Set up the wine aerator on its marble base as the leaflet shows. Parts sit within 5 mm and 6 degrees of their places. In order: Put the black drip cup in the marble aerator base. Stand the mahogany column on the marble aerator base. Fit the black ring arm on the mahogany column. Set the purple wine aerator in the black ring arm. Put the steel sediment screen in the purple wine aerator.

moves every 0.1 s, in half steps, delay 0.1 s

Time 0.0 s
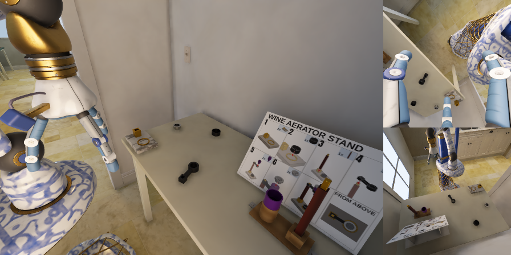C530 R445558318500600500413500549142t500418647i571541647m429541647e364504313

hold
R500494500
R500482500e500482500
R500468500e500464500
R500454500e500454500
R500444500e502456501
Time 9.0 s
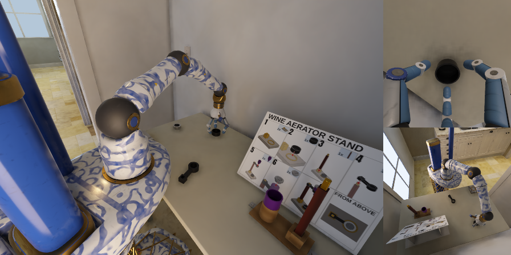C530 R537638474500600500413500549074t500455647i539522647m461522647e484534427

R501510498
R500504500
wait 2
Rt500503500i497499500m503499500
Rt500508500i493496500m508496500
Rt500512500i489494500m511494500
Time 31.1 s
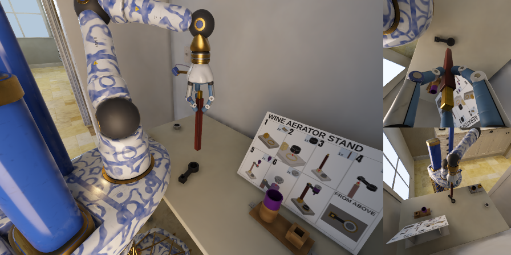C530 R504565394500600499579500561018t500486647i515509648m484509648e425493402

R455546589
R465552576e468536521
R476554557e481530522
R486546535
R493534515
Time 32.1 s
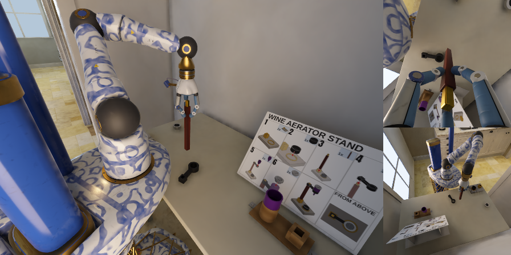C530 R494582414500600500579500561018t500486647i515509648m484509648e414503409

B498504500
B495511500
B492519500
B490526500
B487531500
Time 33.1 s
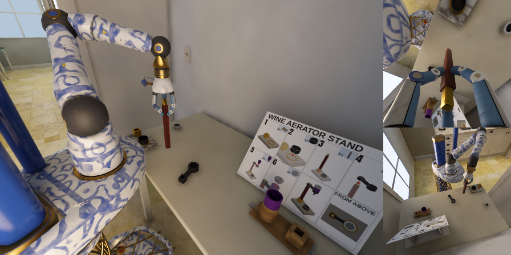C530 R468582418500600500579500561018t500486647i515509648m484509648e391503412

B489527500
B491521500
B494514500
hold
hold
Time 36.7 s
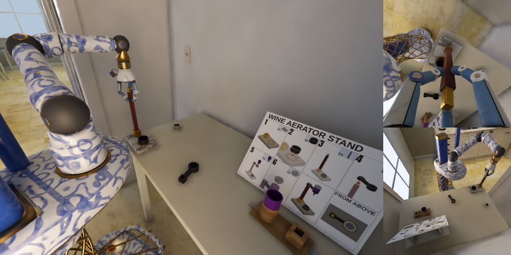C530 R419583461501600498580501561018t500486647i515509648m484509648e355521411

R500532500
R500526500
R500520500
R501510498
hold
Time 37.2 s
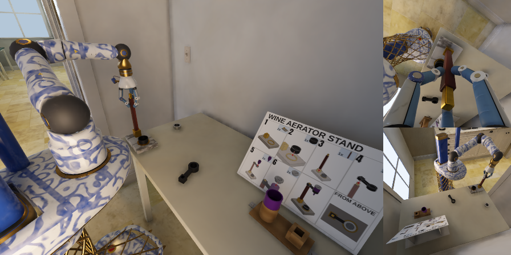C530 R419591461501600498580501561018t500486647i515509648m484509648e354525412

R500500500
hold
Rt500499500i498499499m502499499
Ri499500500m501499500
Ri500501500m500501500
Rt500499500i501501500m500501500
Rt500498500m499501500
Rt500497500i502501500m498501500
Rt500494500i504503499m496503499
Rt500490500i508505499m493505498
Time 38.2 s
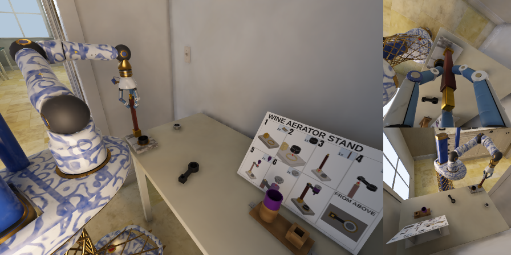C530 R419592461501600498580501561023t500483647i518510648m482510649e354525412

Rt500486500i511507499m489506499
Rt500487500i510505500m490505499
hold
hold
hold
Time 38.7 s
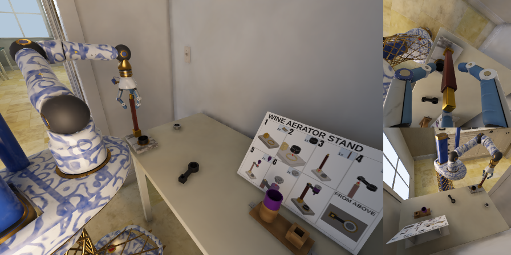C530 R419592461501600498580501561052t500466647i529517647m471517647e354525412

hold
hold
hold
hold
hold
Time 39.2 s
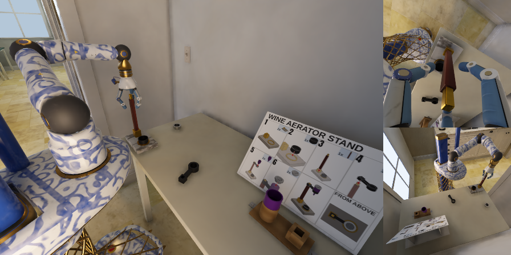C530 R419592461501600498580501561054t500465647i530517647m469517647e354525412

hold
R500484500
R500464500
R501448498e505482494
R501438498
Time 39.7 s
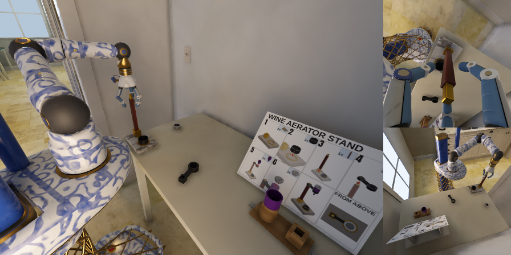C530 R419588461501600498580501561054t500465647i530517647m469517647e354523412

R500432500
R501432498
R506438492e512476492
R516448485499496502500e513478495
R531464466e513476495
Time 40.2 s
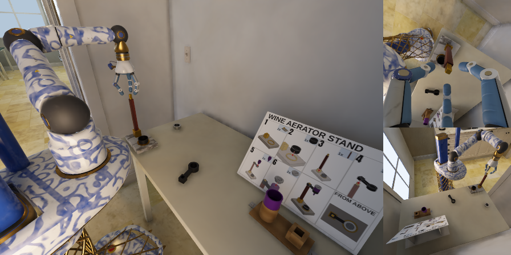C530 R419572460501600498579501561054t500465647i530517647m469517647e357517409

R546484448500494500500e512474492
R558506430500492500500e512478492
R566520423500492500500e519480498
R570532420500492500500e523480504
R570538420498492499500e527480508
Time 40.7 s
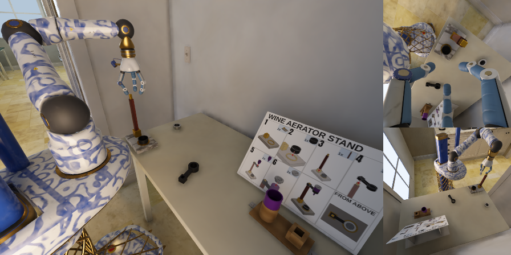C530 R432569446500600499576501565054t500465647i530517647m469517647e361510407

R568542419498492499500e534480511
R567546421498492499500e542480515
R566548423501492498500e549480518
R566550423501490498500e556480521
R565552424498490499500
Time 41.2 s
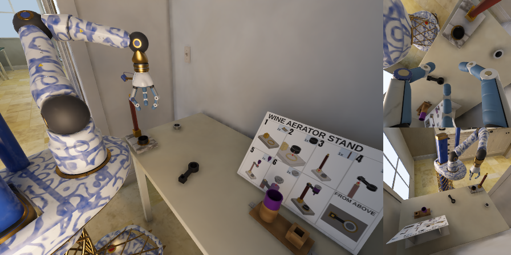C530 R450580425500600499571501570054t500465647i530517647m469517647e371504411

R565554426498492499500
R564556428499492497500
R562558427501492498500e595484519
R562560427501492498500e604492519
R563562430499492497500e614498515
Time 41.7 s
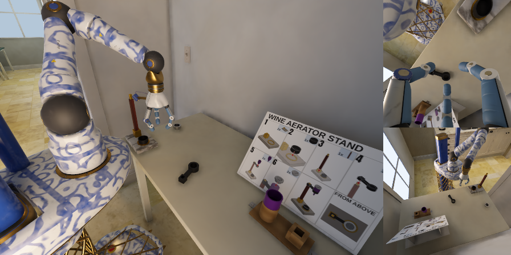C530 R466594406500600500565500576054t500465647i530517647m469517647e393498415

R560564431498492499500e618504512
R559568433500492500500e623512510
R555572437501492498500e623524506
R551574442499492497500e616534502
R541574453499492497500e600540502
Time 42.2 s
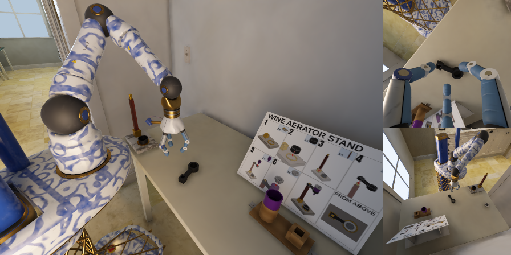C530 R482612389499600500559500581054t500465647i530517647m469517647e425500418

R530568468501494498500e581540500
R515552481500496500500
R506536492
R501518498
R500506500501498498500
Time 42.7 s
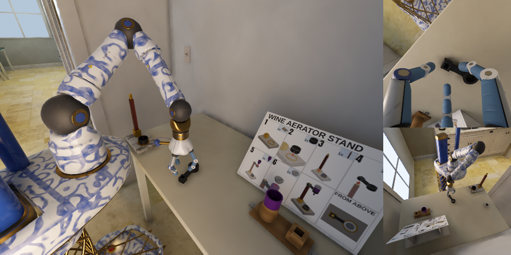C530 R489628381499600500555501583054t500465647i530517647m469517647e444509419

hold
hold
hold
hold
hold
R503514497
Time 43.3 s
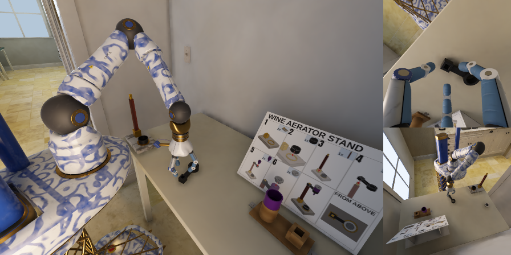C530 R489628381500600500555500584054t500465647i530517647m469517647e444509419

R505530494
R504544495
R502546496498500499500
R501540498e519534511
R500528500
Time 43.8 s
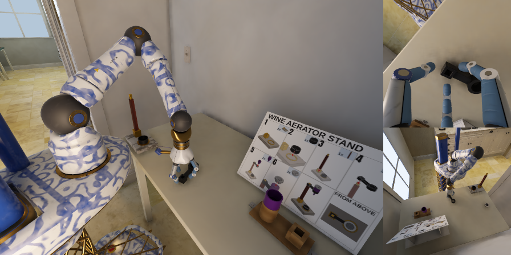C530 R490638380500600500555500584054t500465647i530517647m469517647e450515419

R500516500
hold
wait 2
Rt500506500i494497500m505497500
Rt500512500i489494500m510495500
Rt500513500i489494500m511494500
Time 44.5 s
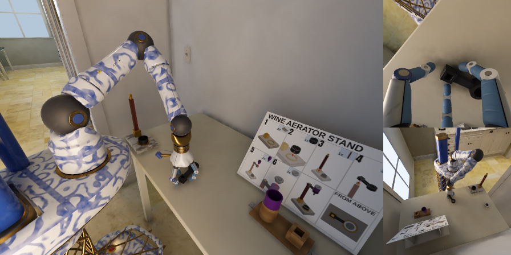C530 R490641380500600500555500584052t500466647i530517647m470517647e452518420

Rt500513500i488494500m511494500
Rt500506500i494497500m510494500
Rt500506500i499500499m500500499
Rt500504498i492496496m507497497
Rt500510495i483492492m514493493
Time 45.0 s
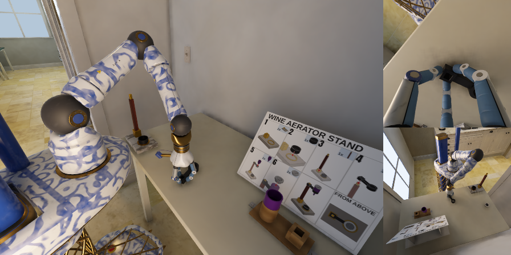C530 R490641380500600500555500584027t500482647i520511648m479511648e452518420

Rt500514492i477488487m522488488
Rt500514492i477488487m523488487
R500492500
R499476502500504500500t500513493m522490488
R496458505500510500500
R490444513500520500500
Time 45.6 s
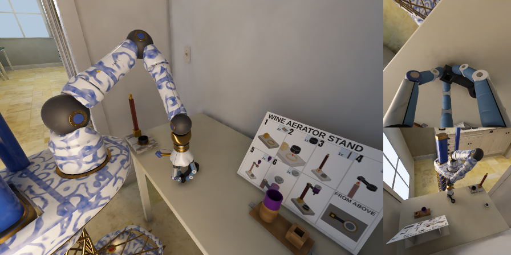C530 R490639380500600500555500583023t500484645i519509647m480510646e451516420

R480434524500528500500e434458505
R471430535500534500500
R462432544500536500500t500512494i477490488m523490488
R458434549500538500500
R454436552499538502500e395474503
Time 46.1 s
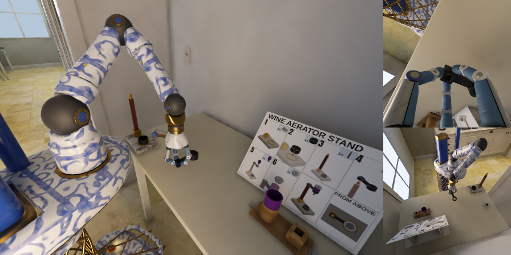C530 R484622387500600500574500567022t500485645i519509647m481510647e433505420

R454440554499538502500e395484503
R453442555500538500500e394492500
R453444555500538500500i476491487e396498496
R452448557500538500500e400506494
R451448559500538500500e402512493
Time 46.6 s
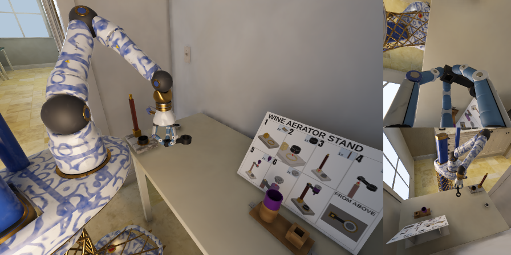C530 R472606401500600499593500538022t500485645i519509647m481510647e405500420

R451448559500538500500e407518491
R451448559500538500500e413522489
R448450560500538500500e418526487
R448452560502536501500e426528488
R449452563502538501500
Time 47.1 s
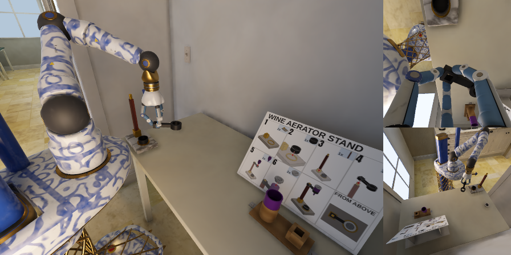C530 R458592416500600499600500504022t500485645i518509647m480510647e380505417

R449452563500538500500i476491487m524491487
R449452563500538500500
R449454563502538501500
R449454563502538501500
R447456564500538500500e469530497
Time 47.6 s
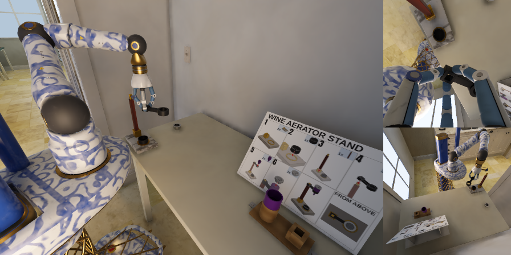C530 R444580432501600499595499470022t500485645i519509647m481510647e365513414

R447456564500536500500e476530500
R449458564501536503500t500511495i475492488m523491488
R449460564501538503500
R446462565500538500500e492496490
R449468563500534500500e497480483
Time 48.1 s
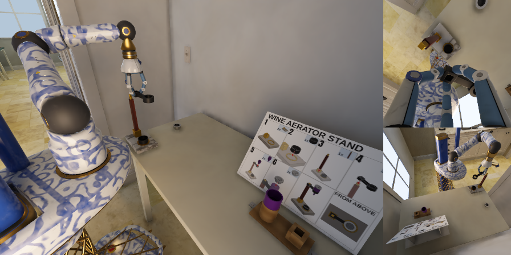C530 R430568448500600499580499440022t500485645i518510647m481510647e359519413

R455476554502530501500e503476484
R467488544502524501500e502490492
R479502528502518501500i475492486m524492487
R489508515502510501500
hold
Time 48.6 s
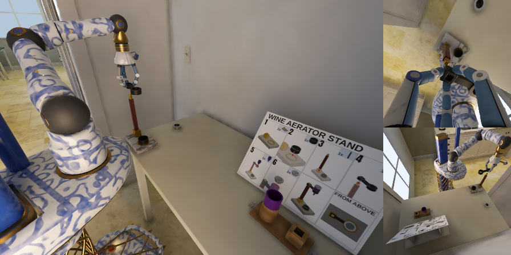C530 R419564461500600499563499422022t500485645i518510647m480510647e358517410

hold
hold
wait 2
Rt500509496i475492487
hold
hold
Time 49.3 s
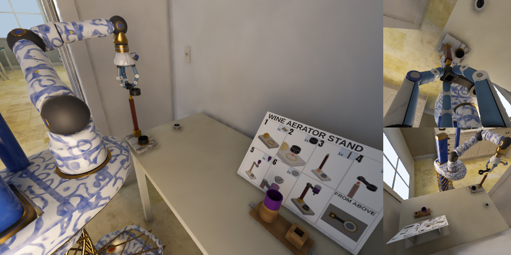C530 R419564462500600500562500421022t500485645i518510647m480511647e358517411

R500508500495500496500
R499516502493500492500
R499524502493498492500
R500528500496498494500
R500530500
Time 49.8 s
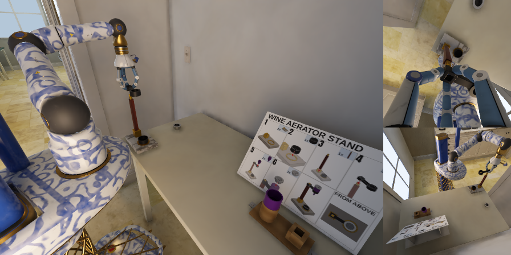C530 R419568462504600496562494422022t500485645i518510647m480511647e357520411

R500530500
R500530500498500499500t500509496m525493487
R500530500
R500526500
R500520500e494514504
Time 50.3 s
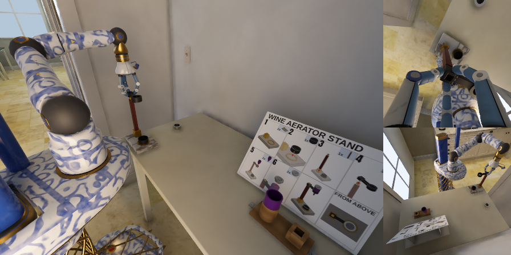C530 R419576462505600494562492422022t500485645i518510647m480511647e355523412

R500510500e495512502
hold
hold
hold
Rt500506498i481493491m519493491
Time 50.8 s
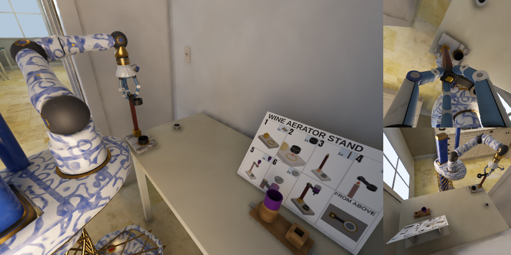C530 R419579462505600495562492422022t500485645i518510647m480511647e354525413

R501498498t500502499i493498497m507498497
Rt500499500i500501500m500501500
R500498500i501501500m499501500
Rt500498500i501501500m499501500
Rt500497500i501501500m499501500
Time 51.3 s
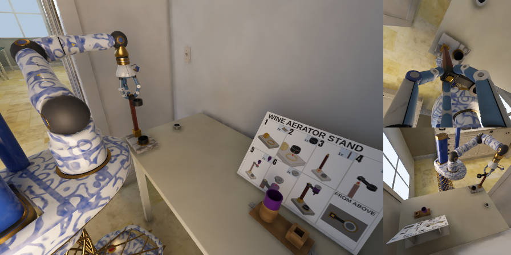C530 R419578462505600494562492422027t500484645i521511648m478512647e354525413

Rt500492500i504502499m496503499
Rt500487501i508505499m492505499
Rt500482501i512507499m488507500
Rt500481501i514508500m485509500
R500494500t500485500i511507500
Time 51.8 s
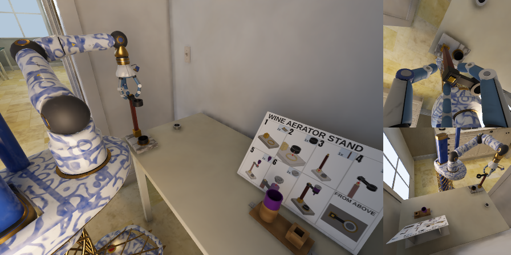C530 R419578462505600494562492422053t500467646i530517647m469518647e354525413

R500478500m494503500
R503462497
R511450490
R525446479
R547450460502502501500e522470501
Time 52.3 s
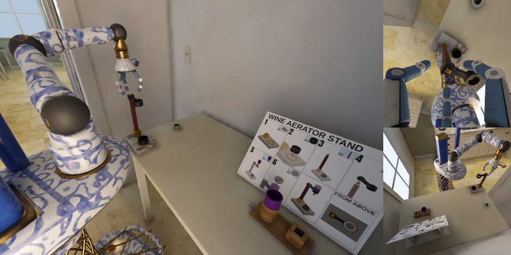C530 R420570461505600495562492422073t500455646i538522647m461522647e356522412

R565458444e527468504
R576468434499502502500e532468506
R583478430499502502500
R585488429500504500500
R586494427
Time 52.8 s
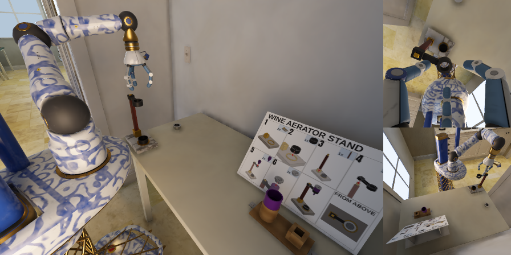C530 R438561445504600496561495421074t500455646i538523647m461522647e363513412

R584498426
R586502427500502500500e555474514
R586504427e562476518
R586508427500502500500
R586512427
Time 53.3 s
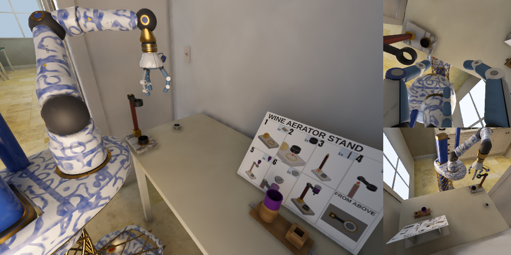C530 R461561427503600497559496419074t500455646i538523647m461522647e377505415

R584514426500502500500
R584516426
R585518429499504497500
R585520429499504497500e589486503
R584520431e593490499
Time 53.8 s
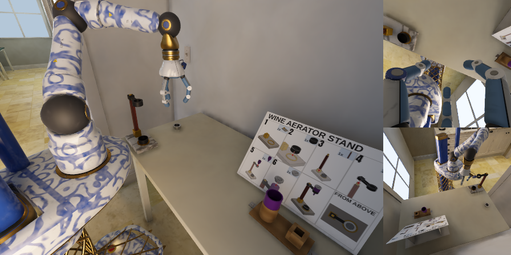C530 R483565408502600497557496418074t500455646i538523647m461522647e399497416

R585522429501502498500e598494492
R585524429501502498500e598498488
R583528430501502498500e601504487
R584530431501502498500e602510485
R584530431500502500500e601518482
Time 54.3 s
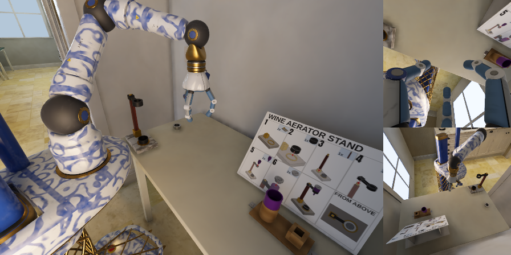C530 R505571389501600498556497417074t500455646i538523647m461522647e424496414

R584532431501502498500e600524478
R583534430501502498500
R582536432501502498500
R584538433501502498500
R584540433501504498500e593546461
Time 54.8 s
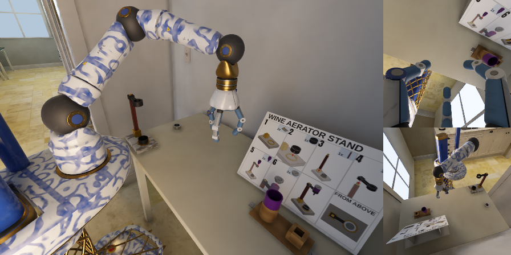C530 R526580371500600498554498416074t500455646i538523647m461522647e451502407

R582542432e590552458
R581546434501502498500e585556449
R580548435501502498500
R578550435501502498500
R577552436501502498500
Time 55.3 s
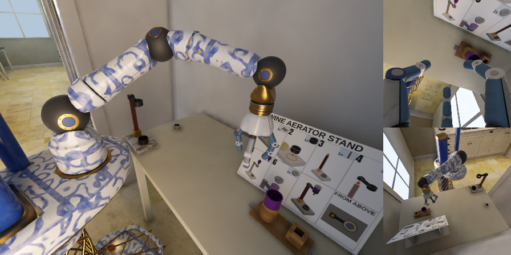C530 R547592353500600499552499415074t500455646i538523647m461522647e474516394

R573554441501502498500
R563552450
R549548461502502496500
R531538477
R518528489
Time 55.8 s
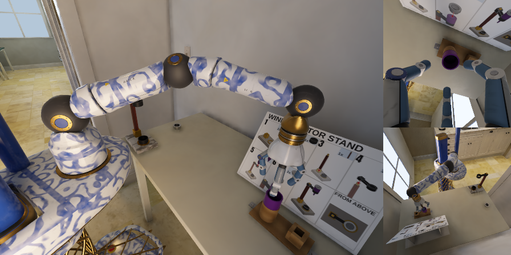C530 R563604340500600499551500414074t500455646i538523647m461522647e489531375

R508514497
R503504499500500500500
hold
hold
hold
hold
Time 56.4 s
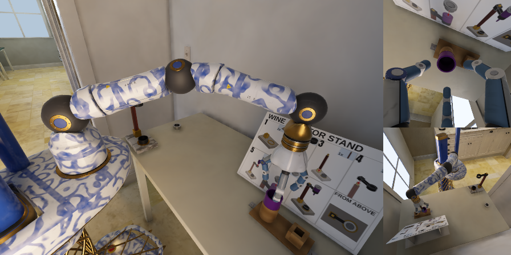C530 R564607339500600500550500414074t500455646i538523647m461522647e490534372

hold
R500516504
R501532507
R501546507502500501500e506528507
R499550502
R500544500
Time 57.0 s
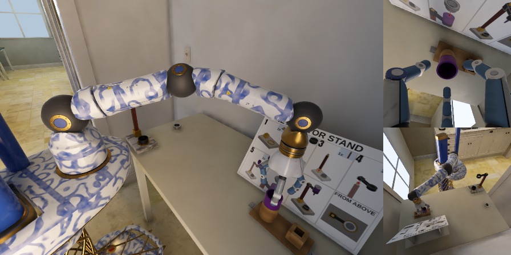C530 R564614340500600500551500414074t500455646i538523647m461522647e491537373

R500532500
R500518500
hold
hold
hold
hold
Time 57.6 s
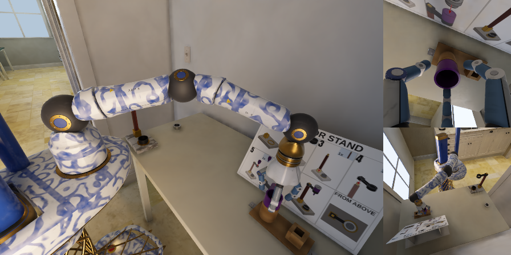C530 R564620340500600500550500414074t500455646i538523647m461522647e492541373

Rt500503500i498498500m503499500
Rt500508500i493496500m507496500
Rt500512500i490494500m511494500
Rt500512500i490494500m511494500
Rt500511500i490494500m510494500
Rt500504499i494497498m506497498
Rt500509497i488493495m513493495
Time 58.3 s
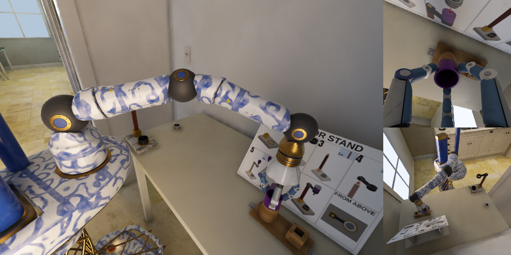C530 R564620340500600500550500414047t500469647i527516647m472516647e492541373

Rt500515494i481489491m520489491
R500496500t500516494i480489491m520488491
R500482500
R500466500
R500450500i481490492
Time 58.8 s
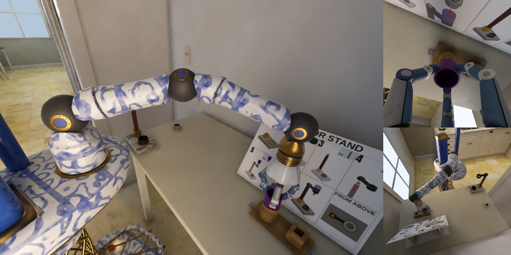C530 R564619340500600500551501414043t500471646i526514646m474515646e492540373

R498438499
R498434499
R497436503
R486446511500500500500
R469454523e476460542
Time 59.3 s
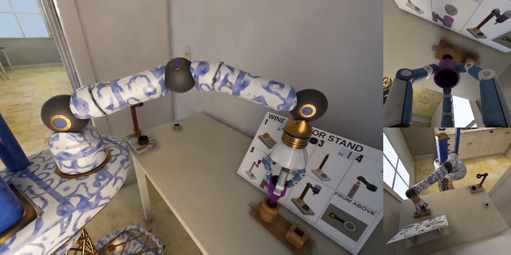C530 R564604340500600500550500414043t500471646i526514646m474515646e490533373

R446462541e462450568
R429468555500500500500e447442581
R417474565e435438585
R412480567e429442578
R412488567e425450571
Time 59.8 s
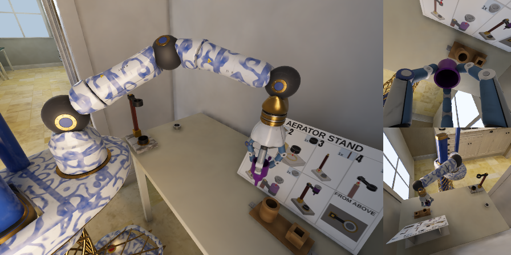C530 R550594351502600501550500414043t500471646i526514646m474515646e478519390

R412494567e424456564
R422502559e433466551
R436510548501500503500e447476539
R456516533e466490526
R476518518
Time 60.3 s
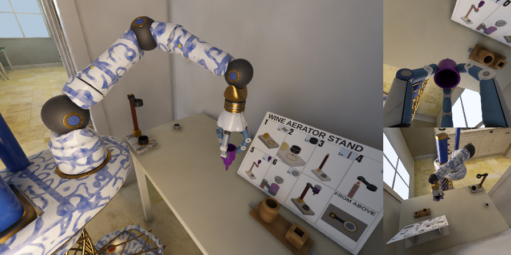C530 R529593367502600501550500414043t500471646i526514646m474515646e460508405

R490514507
Rm518488491
hold
hold
B500501500
B502508500
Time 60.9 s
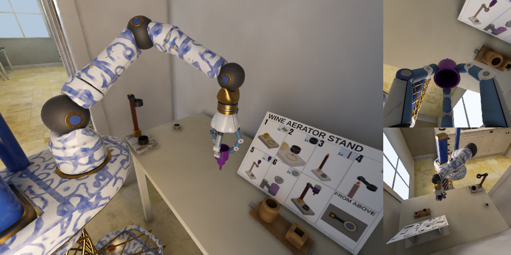C530 R526596370501600501550500414043t500471646i526514646m474515646e458508407

B505522500
B507537500
B509548500
B510551500
B510546499
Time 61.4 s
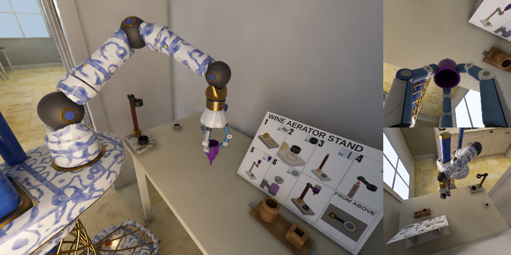C530 R516596379500600501550501414043t500471646i526514646m474515646e448508416

B508537499
B504523500
hold
R503500497500500500500
hold
